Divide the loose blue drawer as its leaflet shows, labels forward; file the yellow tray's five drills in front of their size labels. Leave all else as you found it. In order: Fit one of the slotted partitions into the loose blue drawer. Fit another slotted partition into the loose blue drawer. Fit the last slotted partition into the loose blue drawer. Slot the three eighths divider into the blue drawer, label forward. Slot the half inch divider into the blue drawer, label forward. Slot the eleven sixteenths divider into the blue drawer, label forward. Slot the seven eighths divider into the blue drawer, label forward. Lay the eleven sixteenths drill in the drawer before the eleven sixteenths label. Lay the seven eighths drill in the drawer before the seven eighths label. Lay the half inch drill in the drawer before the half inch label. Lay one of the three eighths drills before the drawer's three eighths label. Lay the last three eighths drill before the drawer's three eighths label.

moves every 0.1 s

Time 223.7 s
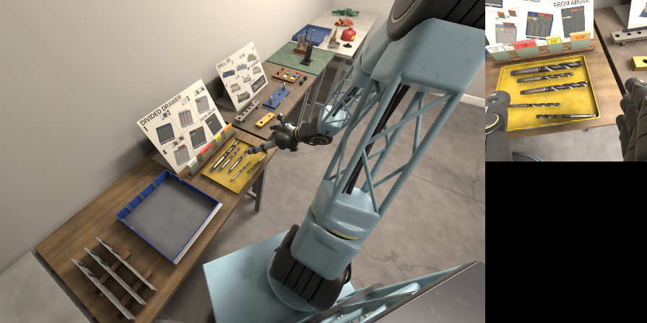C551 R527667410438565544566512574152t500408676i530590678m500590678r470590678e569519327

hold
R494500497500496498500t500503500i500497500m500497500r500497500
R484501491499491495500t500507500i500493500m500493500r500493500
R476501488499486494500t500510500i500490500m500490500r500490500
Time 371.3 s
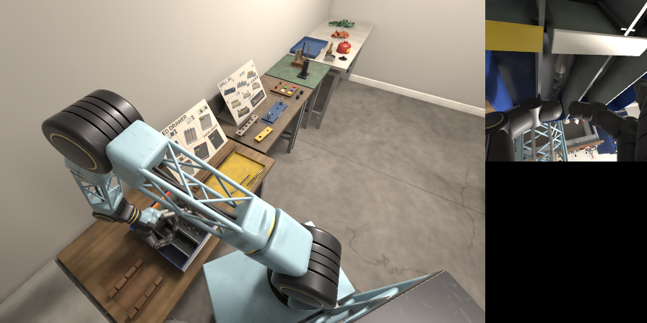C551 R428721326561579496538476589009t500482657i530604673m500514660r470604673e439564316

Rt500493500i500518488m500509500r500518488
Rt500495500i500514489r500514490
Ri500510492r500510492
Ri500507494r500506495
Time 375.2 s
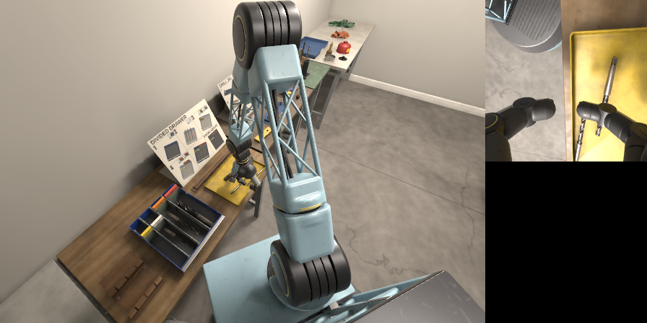C551 R508720385516598487422520560026t500474658i530625657m500524660r470623659e514543363

R506501495t500504500m500497500
R520504485t500502499m500498499
R530508478501501500500t500507497i500496504m500490496r500499500
R531511476t500502500i500501500m500498500r500502498
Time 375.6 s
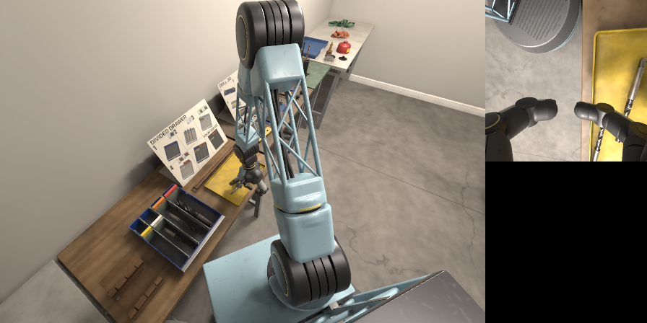C551 R516722380515598488423520560020t500477657i530624657m500520659r470622659e515542363

R525514481500501500500t500502499i500499501m500496499r500502498
R513517490t500507497i500497502m500490495r500501499
R504515497t500500501i500501499m500501502r500504496
R500508499i500505496r500505496
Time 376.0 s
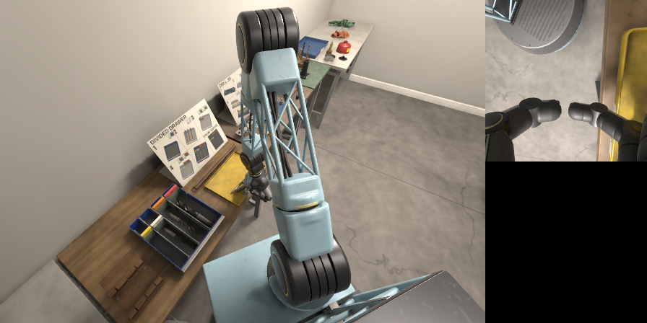C551 R523729374515598488423520561010t500481656i530620662m500514658r470619662e515547366

R499501501i500503497r500505496
R497500503i500503497m500503501r500505496
R494501505
R492500505i500502498
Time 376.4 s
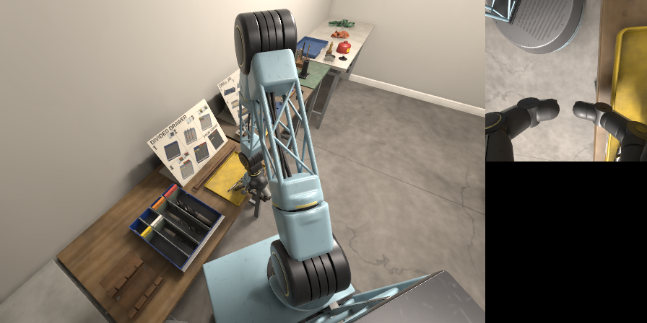C551 R521729376515598488423520561016t500479658i530624658m500519660r470624657e514548367

R493499505
R494500505
R495500504
R496500503
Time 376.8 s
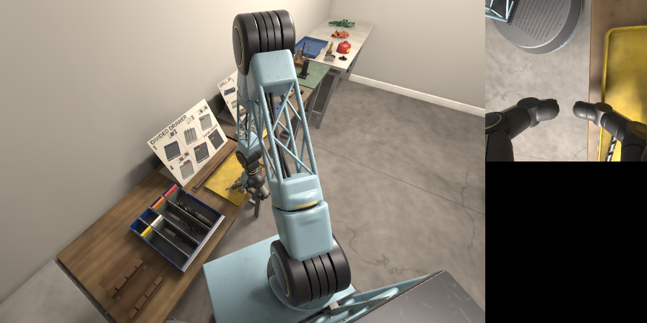C551 R518729378515598488423520561017t500479658i530625657m500519660r470625657e513548367

R498497502
R501491500
R499486502501500501500
R491485510502500503500
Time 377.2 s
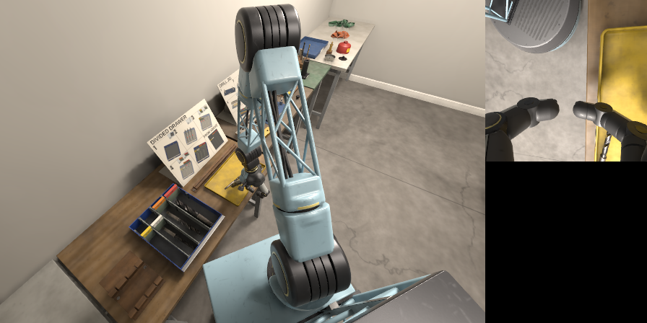C551 R518726378515598488423519561017t500479658i530625657m500519660r470625657e514545365

R482489521504500505500
R473497532506500507500
R467504538507500509500
R465506539508500510500
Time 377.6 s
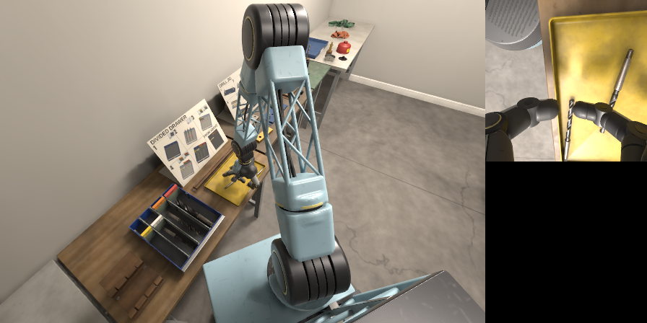C551 R505724393503600498422504562017t500479658i530625657m500519660r470625657e518544365

R468506536508501510500
R473505531506500509500
R481503522505500506500
R491502511
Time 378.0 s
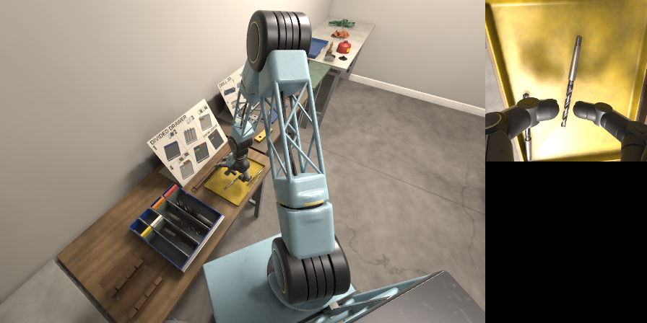C551 R494726405493600506422491562017t500479658i530625657m500519660r470625657e521548369

hold
hold
R501500500500500501500
hold
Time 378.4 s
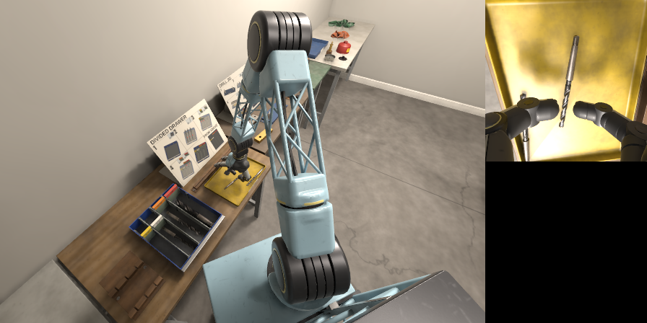C551 R494726405493600506422490562017t500479658i530625657m500519660r470625657e522549370

hold
R497503502500505500500
R495508504500509500500
R496512504500507500500
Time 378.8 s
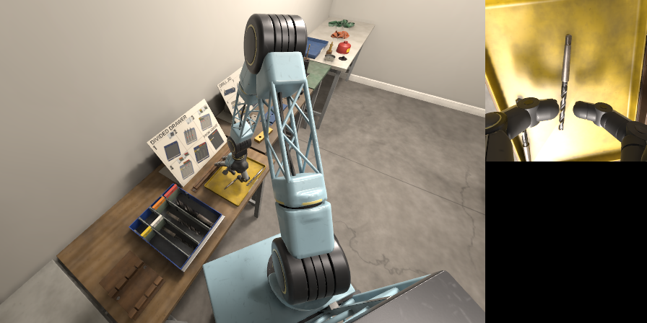C551 R493728406493600507428490568017t500479658i530625657m500519660r470625657e520550371

R498515502
R500517501
R500517500
R500510500
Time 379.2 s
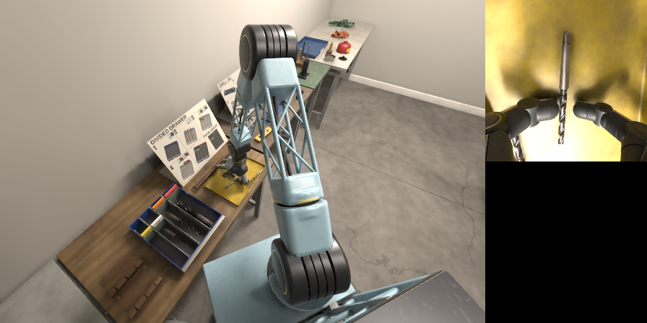C551 R493735407493600506428491569017t500479657i530625657m500519660r470625657e517556374

R500503500
hold
hold
Rt500501501m500498500
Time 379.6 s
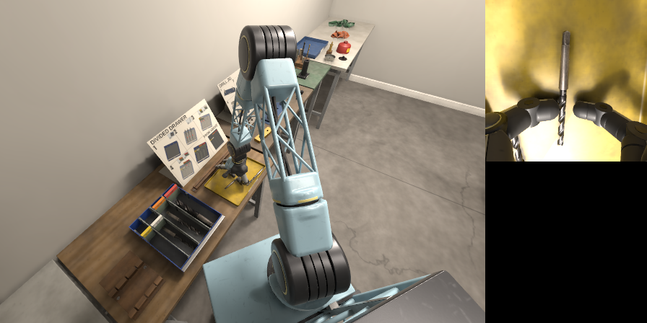C551 R493735407493600507428490569016t500479657i530625657m500519660r470625657e516556375

Rt500504501m500495500
hold
Rt500504500m500495500
Rt500503500m500495500
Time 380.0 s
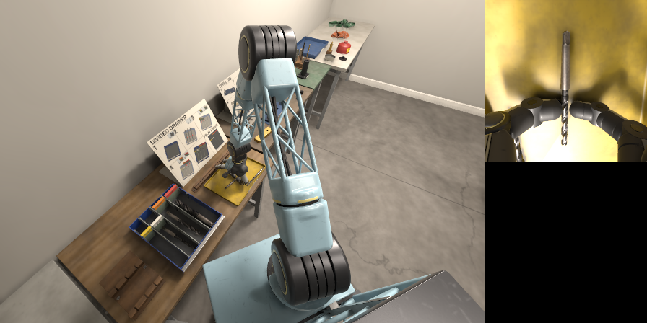C551 R493735407493600507428490569007t500483657i530625657m500514660r470625657e516556375

Rt500503500m500495500
Rt500503500m500495500
Rt500501499i500499501m500495497r500499501
Ri500496503r500496503
Rt500503499i500495504m500494497r500496504
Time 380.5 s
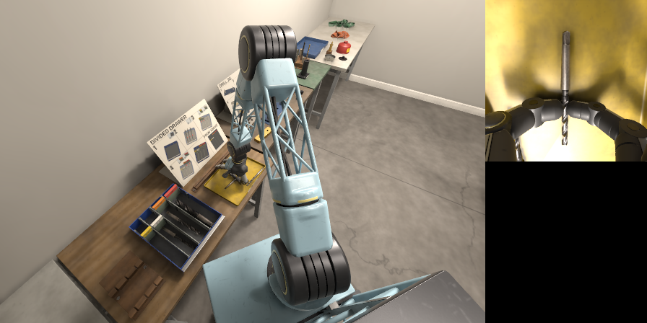C551 R493735407493600507428490569003t500484658i530624657m500511660r470625657e516556375

Rt500503499i500496504m500495498r500495504
Ri500497503r500494505
R500499499i500496504r500496504
R500494499i500496503r500495504
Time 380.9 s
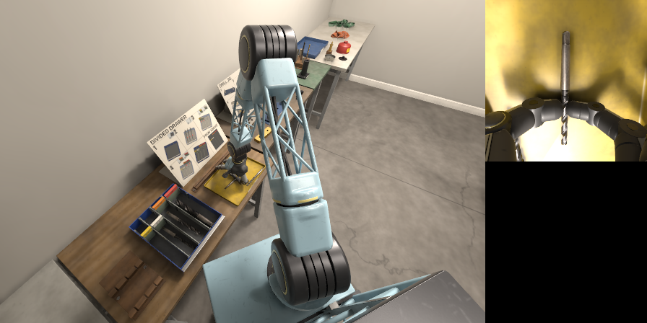C551 R492735407493599507428490569002t500485658i530621661m500510660r470621660e516556375

R500486500
R500471501t500504498i500499500m500495497
R500458500i500498501m500494497r500498501
R501450499
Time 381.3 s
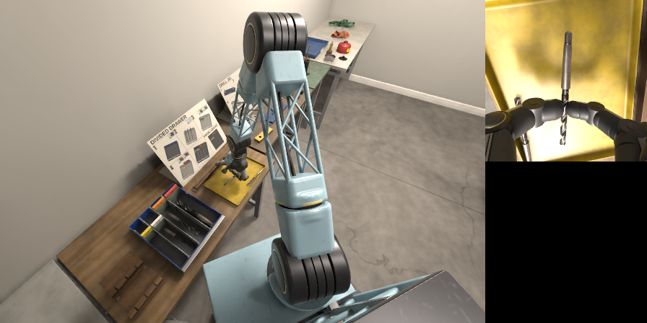C551 R492724407493600507428490569002t500485658i530617663m500510660r470616664e520547368

R500447499t500505497i500497502m500492496r500498502
R495449494500501500500
R490454487500503499500t500506497i500497502m500491495r500497502
R483467479501508497500e487476466
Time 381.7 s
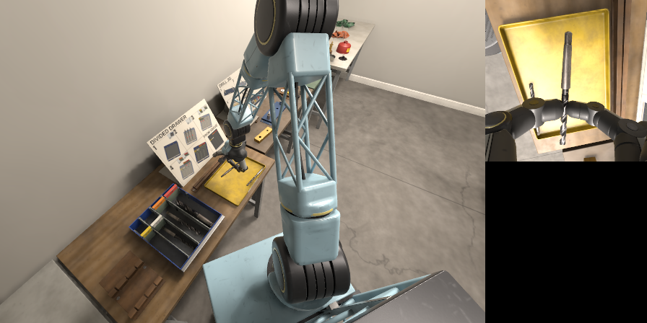C551 R490702404493599508430490570001t500485658i530614665m500510660r470615665e524531352

R479481474502513496500t500507496i500497502m500489494r500499501e476483471
R477492472502514496500t500508496i500497502r500498501e468489475
R476497470502513496500i500497502m500488493r500497502e466493478
R476500470502512495500t500509495i500497502m500487492r500499501e467496479
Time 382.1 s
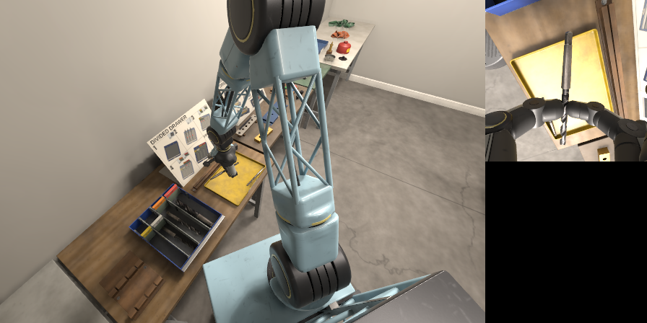C551 R481697392501599512445491583001t500485658i530611667m500510660r470611668e512526341

R476500469503512495500t500509495i500497502m500486492r500497502e468498480
R474500468503513496500t500510494m500485491e470498480
R473500466503513496500i500498502m500484490r500499500e472499481
R472501465503514495500t500510494i500498502r500499500e474502484
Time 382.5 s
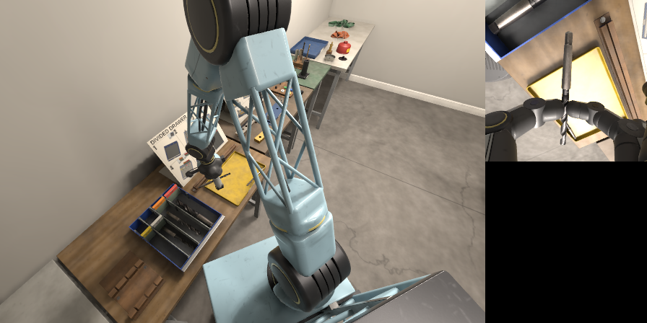C551 R470697378510598515461490591001t500486658i530608669m500510660r470608669e498525332

R470500463503515495500t500511493i500497502m500483489r500497501e477503488
R469500462503516495500e478504489
R469500461503516495500t500512493i500497501m500481488r500497502e473506486
R468501459503516495500e469507482
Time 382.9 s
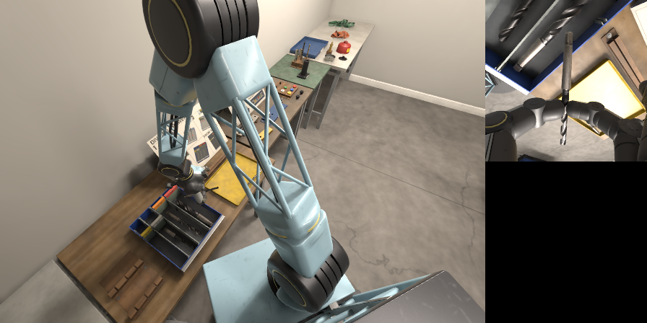C551 R457697361521597516482488598001t500486658i530605671m500510660r470606670e487526326

R467501458503517495500t500513492i500498501m500480487r500497502e467509481
R466501458503517495500e468511482
R466501457503517495500i500498502m500479486r500497502e469512483
R466501457504517495500e469513483
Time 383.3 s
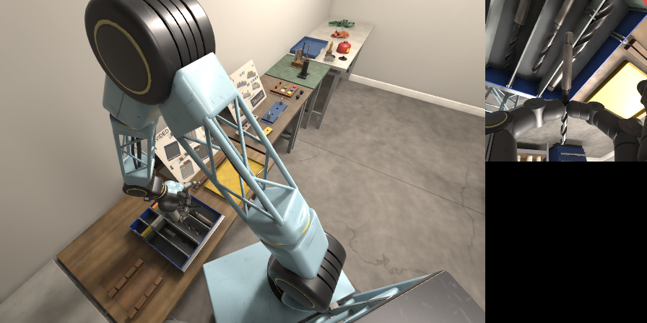C551 R445697345531594515504483599001t500486658i530603672m500510661r470603672e473531317

R466501457504517495500t500514491i500497502m500477485r500497501
R466501457503518495500
R466500458503518495500t500515490m500476483r500497501
R470500463502515495500i500498501r500498501
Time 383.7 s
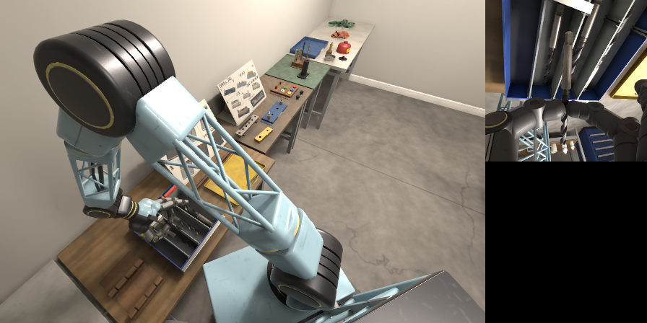C551 R430698326541590510529476593000t500486658i530601674m500510661r470600673e460538309

R475501468502512496500
R485501480501508498500t500516489i500497501m500475482r500497502
R494500492t500517489i500497501m500474481
Ri500496501r500497501
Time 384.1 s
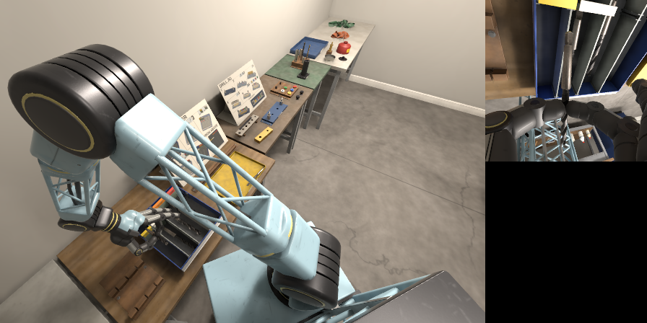C551 R421698314547588506542471586000t500486658i530598675m500510661r470597675e454542306

hold
hold
hold
R501499501
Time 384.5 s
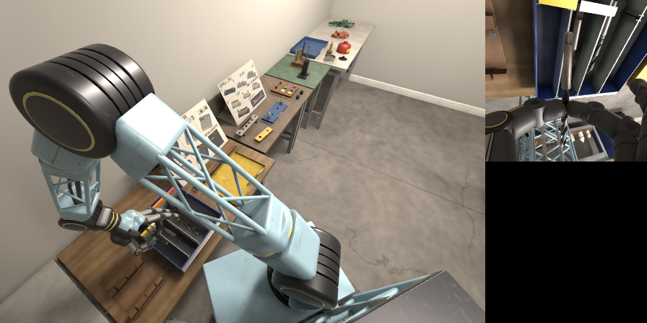C551 R421698314547588506542472587000t500486658i530595676m500510661r470595676e454542306

R501499501
R501499501
hold
hold
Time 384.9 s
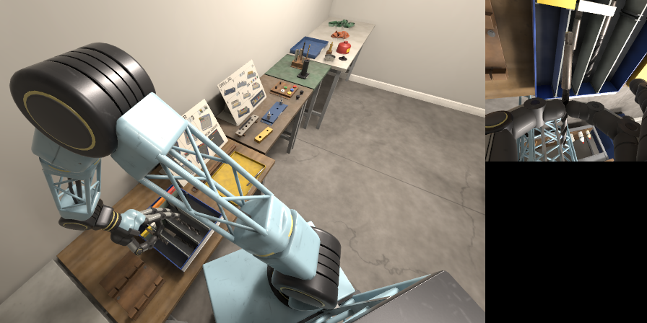C551 R421698314547588506542472587000t500486658i530595676m500510661r470595676e454542306

R500512500497501495500
R500524500494501491500
R499533502492500488500
R500534501492500486500e466549511
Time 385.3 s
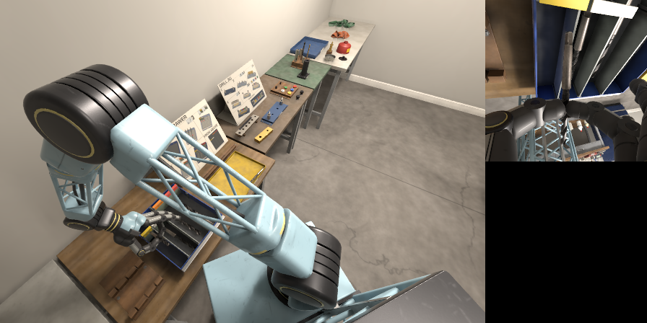C551 R421706314557582499539474588000t500486658i530595676m500510661r470595676e446553311

R500532501492500487500e468549507
R499528500492500489500
R500521501495500493500
R501515501
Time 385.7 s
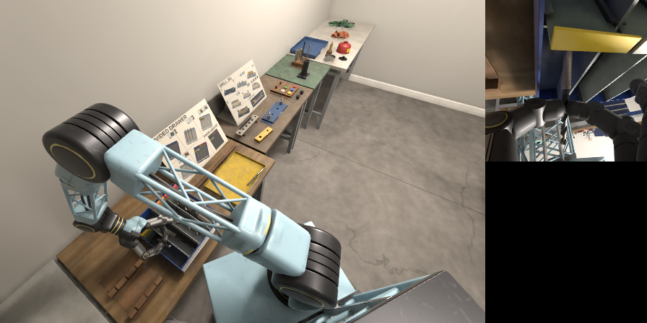C551 R421718314570571491535477591000t500486658i530595676m500510661r470595676e435572315

R500508500
hold
hold
hold
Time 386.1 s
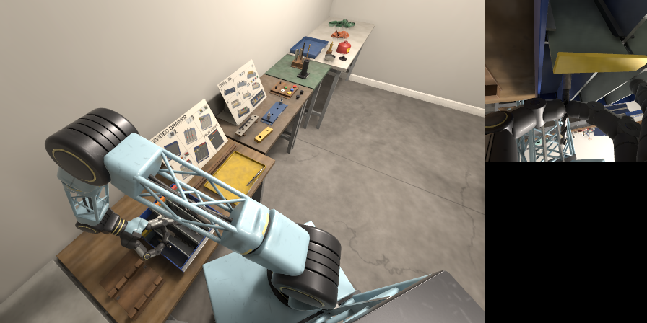C551 R421720315570571491535477591000t500486658i530595676m500510661r470595676e434573315

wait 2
Rt500509494m500484490
Rt500501499m500498499
Rt500499500m500501500
hold
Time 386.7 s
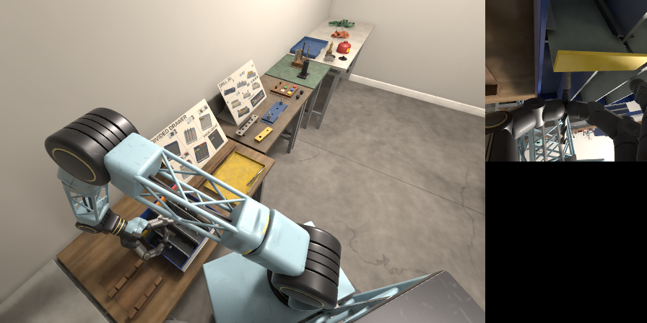C551 R421720315570571491535477591002t500485658i530595676m500510661r470595676e434573315

Rt500499500m500501500
Rt500498500m500501500
R501500500t500496500i500513493m500505500r500513493
Rt500493499i500520489m500508499r500520489
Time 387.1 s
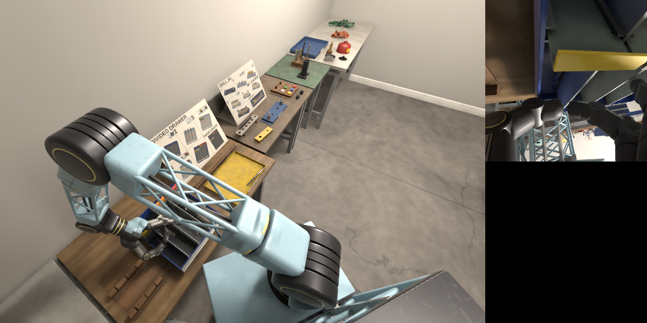C551 R421720315570571491535477591004t500484658i530595675m500511661r470595675e434573315

Rt500493499m500509499
Rt500496500i500517489r500517489
Rt500498500i500511492m500503500r500511492
Ri500508493r500508493
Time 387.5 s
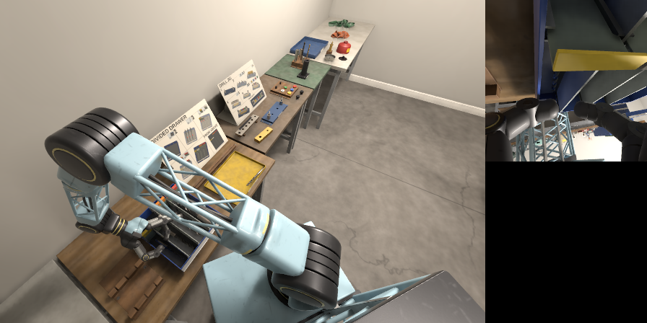C551 R421720315570571491535477591019t500478658i530621660m500520660r470621660e434573315

hold
Ri500504497r500504496
Rr500503497
Ri500505496r500503497
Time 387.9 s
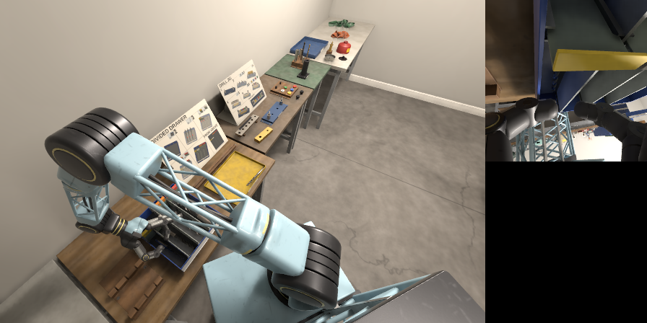C551 R421720315570571491535477591020t500477658i530622660m500520660r470620661e434573315

Rr500503497
R500492500t500497500m500503500r500503497
R500476500r500507494
R507468505499498501500r500507494
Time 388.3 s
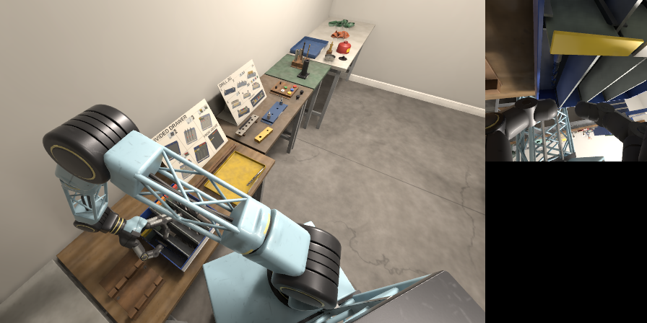C551 R421716314570571491535477591023t500476658i530623658m500522660r470618663e436570315

R521473517497494503500i500502498
R534484527495491505500
R540493532494490506500e529473520
R542498534494489507500e529476522
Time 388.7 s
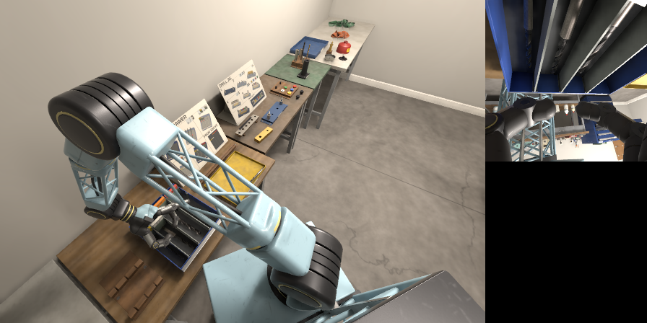C551 R434708325566575494525485596025t500475657i530623659m500523660r470625657e446557320

R543500535494488507500e529478520
R543500534494488507500e529480519
R543500534494488507500e530481519
R543500534494488507500e531482519
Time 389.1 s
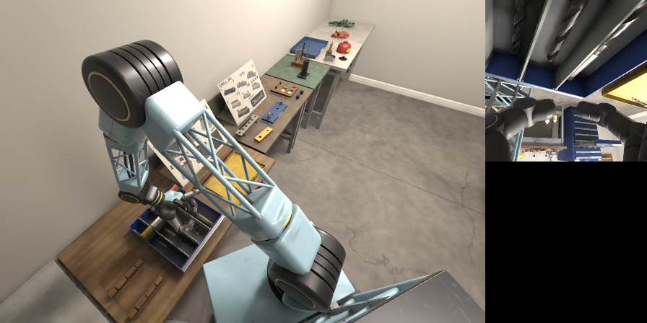C551 R452709340558582498508497600025t500475657i530623659m500523660r470625657e460548329

R543500534494488507500e533484519
R543500534494488507500e534485519
R543500535494488506500e535487520
R543500535494488506500e536488520
